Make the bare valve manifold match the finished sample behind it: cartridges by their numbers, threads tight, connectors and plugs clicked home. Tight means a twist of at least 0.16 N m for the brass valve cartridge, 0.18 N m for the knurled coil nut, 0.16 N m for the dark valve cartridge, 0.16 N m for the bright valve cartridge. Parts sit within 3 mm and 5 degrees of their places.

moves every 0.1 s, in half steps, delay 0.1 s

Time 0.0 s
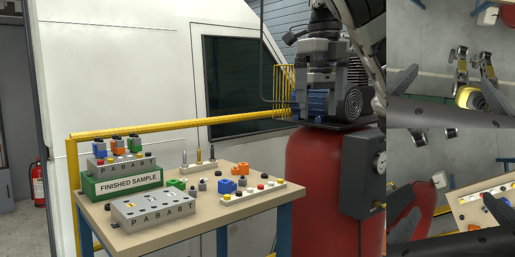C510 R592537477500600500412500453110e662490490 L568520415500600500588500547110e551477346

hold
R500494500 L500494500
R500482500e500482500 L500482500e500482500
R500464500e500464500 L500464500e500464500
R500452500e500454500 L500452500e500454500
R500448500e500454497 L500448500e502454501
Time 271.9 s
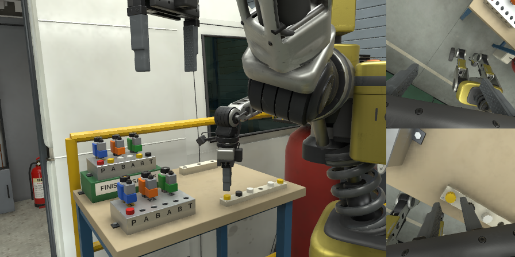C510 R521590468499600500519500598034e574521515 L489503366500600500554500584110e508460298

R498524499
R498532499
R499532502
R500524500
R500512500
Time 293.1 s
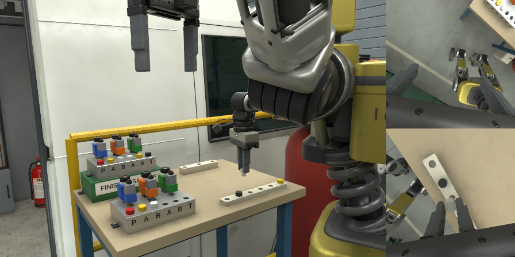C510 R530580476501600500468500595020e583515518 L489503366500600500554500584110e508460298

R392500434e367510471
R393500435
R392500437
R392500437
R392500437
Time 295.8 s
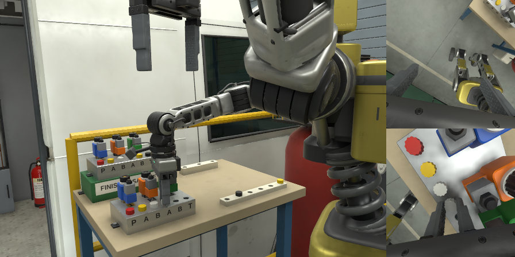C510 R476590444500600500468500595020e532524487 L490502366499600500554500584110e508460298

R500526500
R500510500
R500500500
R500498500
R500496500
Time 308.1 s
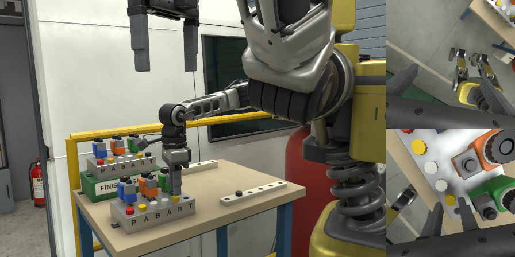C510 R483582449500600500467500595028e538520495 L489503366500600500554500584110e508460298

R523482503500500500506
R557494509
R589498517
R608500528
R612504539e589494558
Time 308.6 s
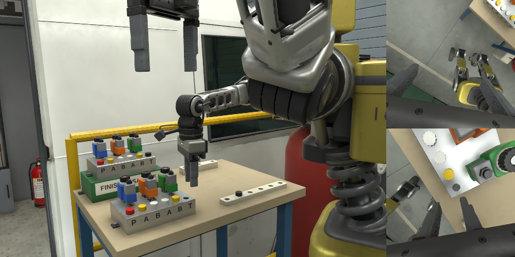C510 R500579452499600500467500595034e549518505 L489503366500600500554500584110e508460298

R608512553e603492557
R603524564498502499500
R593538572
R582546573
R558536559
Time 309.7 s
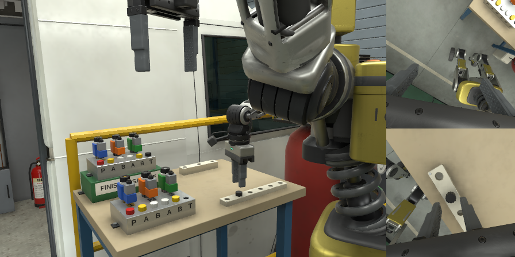C510 R531589474500600500468500595034e587519518 L489503366500600500554500584110e508460298

R500514500
R500528500
R500534500
R500532500
R500522500
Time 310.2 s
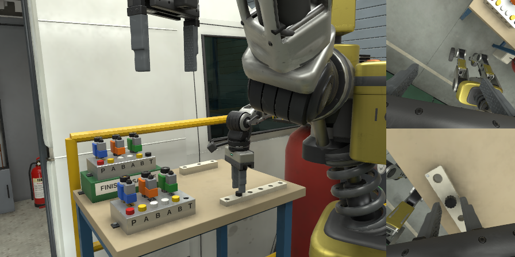C510 R531596474500600500468500595034e586522517 L489503366500600500554500584110e508460298

R500512500
hold
R500502500
R500500500500500500466
hold
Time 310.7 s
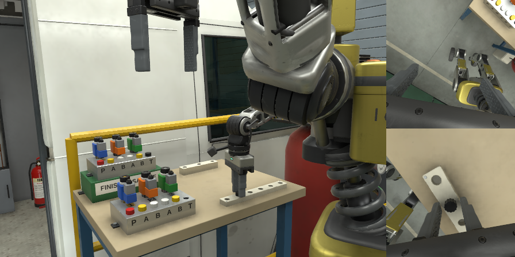C510 R531598474500600500468500595023e586522517 L489503366500600500554500584110e508460298

hold
hold
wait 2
R500490500
R498474499
R489446494e490476503
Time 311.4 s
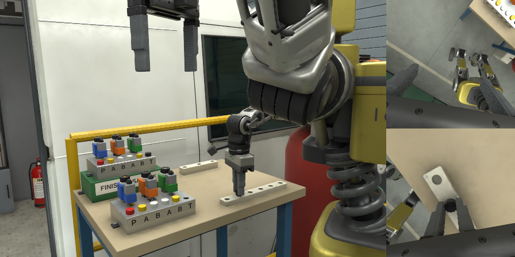C510 R531595474500600500468500595020e586521517 L489503366500600500554500584110e508460298

R474428487e472464503
R441432471e431478494
R411452454e393488481
R393476445e377496468
R387492443e380506455
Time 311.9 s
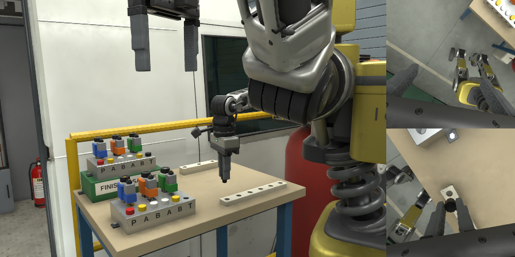C510 R513581465501600500468500595020e566516514 L489503366500600500554500584110e508460298

R388498444
R399502447
R426502461
R456502478
R481500492
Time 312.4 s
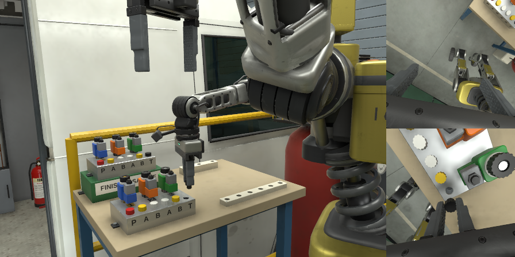C510 R491580454500600500468500595020e544518501 L489503366500600500554500584110e508460298

hold
hold
hold
R500516503
R500530503
R502534501
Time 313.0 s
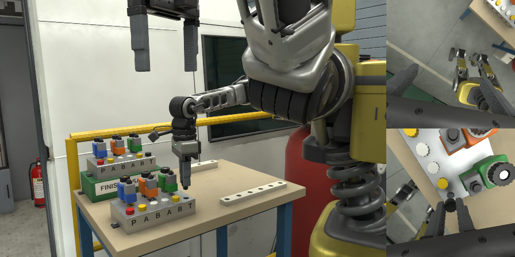C510 R490583454500600500468500595020e544520501 L489503366500600500554500584110e508460298

R501532498
R500528500
R500524500
R500522500
R500522500
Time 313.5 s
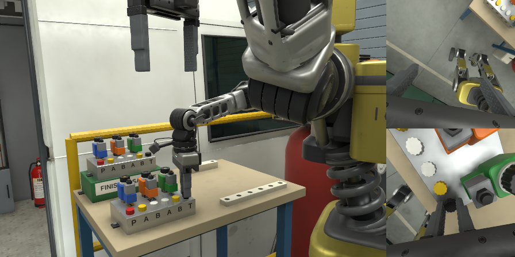C510 R490590454500600500468500595020e544523500 L489503366500600500554500584110e508460298

R500528500
R502534501
R502536501
R502532501
R502518501
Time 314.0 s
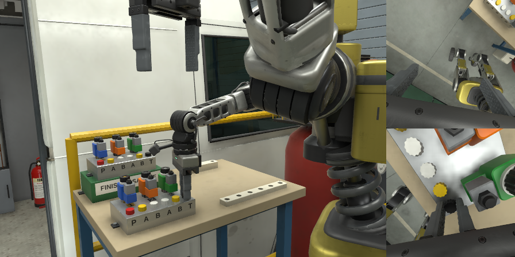C510 R490590453499600500468500595020e544523500 L490503366500600500554500584110e508460298

R502504501
R502500501
R502498501
R502496501
hold
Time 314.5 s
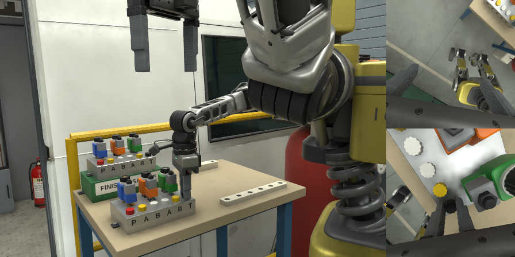C510 R490590453500600500468500595020e544523500 L489503366500600500554500584110e508460298

hold
hold
R500504500
R500506500500500500510
R502504501500500500508
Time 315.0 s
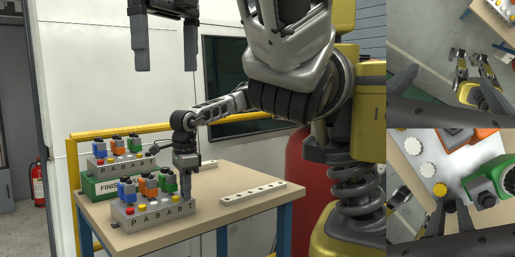C510 R490590453500600500468500595022e544523500 L489503366500600500554500584110e508460298

hold
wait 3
R498498499
R498496499
R500494500
R500490500
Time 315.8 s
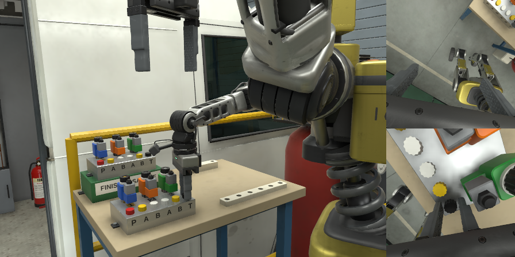C510 R490590454500600500468500595028e544523500 L489503366500600500554500584110e508460298

R500486500
R500486500
R500488500500500500472
R500492500
R500496500
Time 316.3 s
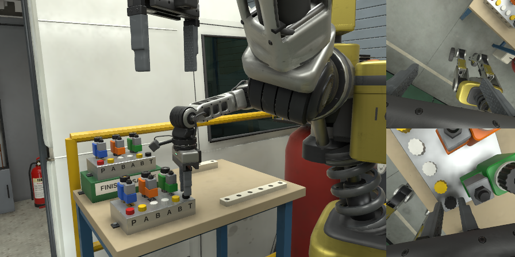C510 R490587454500600500468500595000e544521501 L489503366500600500554500584110e508460298

hold
hold
R500504500
R500510500
R500518500
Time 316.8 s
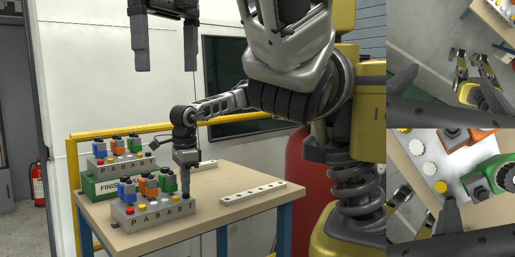C510 R490587454500600500468500595000e544522501 L489503366500600500554500584110e508460298

R500524500
R500530500
R502538501
R502542501
R502544501
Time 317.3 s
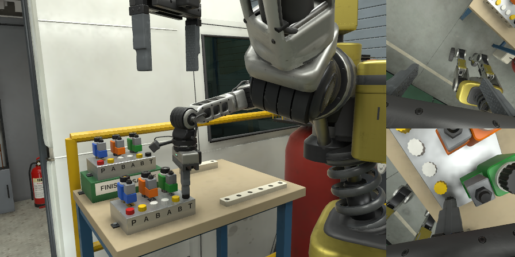C510 R490588453499600500468500595000e544522500 L490502366499600500554500584110e508460298

hold
R502540501
R502528501
R502514501
R500502500
R500492500
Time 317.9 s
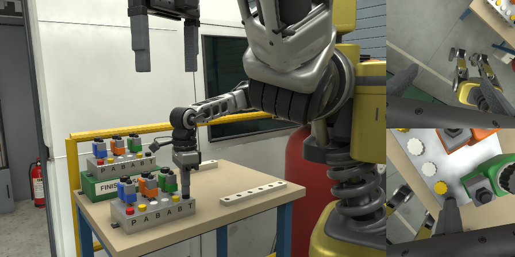C510 R490588453500600500468500595000e544522500 L489503366500600500554500584110e508460298

R500490500
hold
hold
hold
R500488500
R500474500
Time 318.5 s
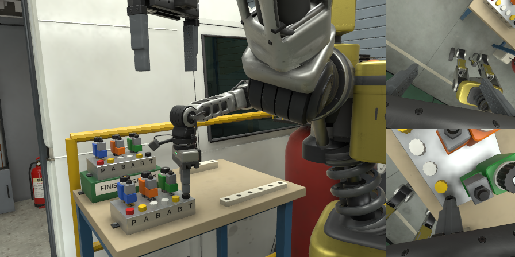C510 R490587454500600500468500595000e544521501 L489502366500600500554500584110e508460298

R500446500501498498500
R500422500501494498500
R503408493500476500500
R511406486500452500540
R515406478500424500540
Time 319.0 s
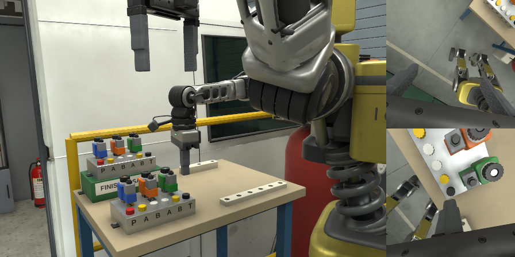C510 R491568453500600500457500590000e543511502 L489503366500600500554500584110e508460298

R517414472500404500540
R521442468500396500521
R521470468500394500500e492478491
R521488471500394500500e492490491
R518496474501402498500
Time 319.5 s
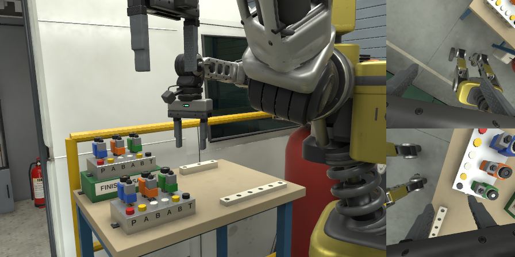C510 R496552445499600500402499522061e542504500 L489503366500600500554500584110e508461298

R513500480500428500500
R507502488498458499500
R502502494498482499500
R501500498500494500500
R500500500
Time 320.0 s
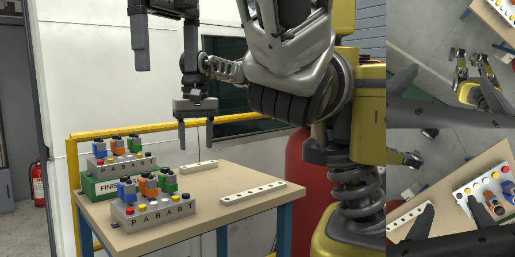C510 R498552441500600500403500475061e541504499 L489503366500600500554500584110e508461298

hold
hold
hold
hold
hold
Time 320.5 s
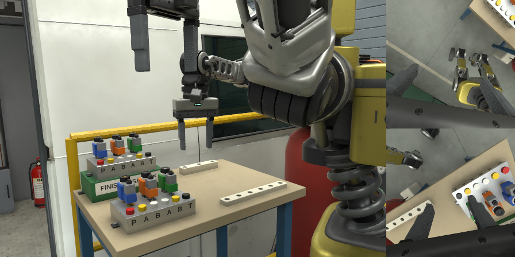C510 R498552441499600500403499475061e541504499 L489503366500600500554500584110e508461298

hold
hold
hold
hold
hold
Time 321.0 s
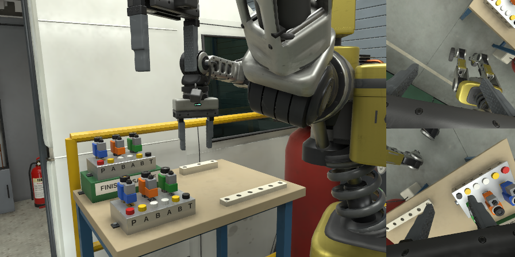C510 R498552441499600500403500475061e541504499 L489503366500600500554500584110e508461298

done
